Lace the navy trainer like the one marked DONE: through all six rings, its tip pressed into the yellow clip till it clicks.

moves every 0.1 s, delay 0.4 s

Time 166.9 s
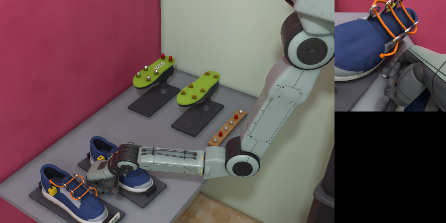C536 R442772511507598516408500539000t522547627i525565631m508552584r487549575e553706484

R501499500
R501486500i504481487m500501497r500501497
R499470501501500500500t503516491i503483488
R497460503505498498500t503513493i503485490m500501498r500501498
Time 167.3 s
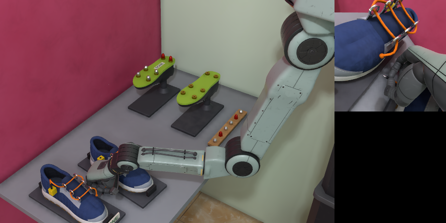C536 R442772511507598516408500539000t522547628i525565631m508552580r487550571e553706484

R495456505510496496500t503515492i503484489r500501499
R491454509516495495500t504517491i504482487
R489453512520494493500t504518490i504481486
R489452512521493492500
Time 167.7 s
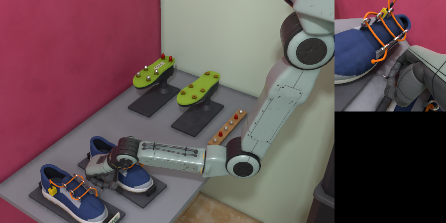C536 R442763511507598518408500539000t522547628i525565631m508553577r486551568e554707484

R490455513522492492500
R495469512526493492500
R499484512531495493500
R502497510533496493500
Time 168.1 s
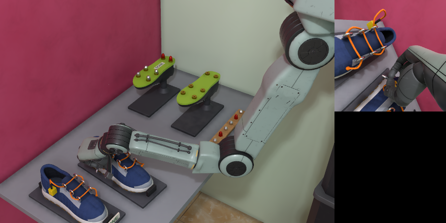C536 R439742517513590542405499530000t522546628i525565631m508554576r486552567e548705483

R505506509533496493500
R506514509531496494500
R505519509528497495500
R503520505519498496500
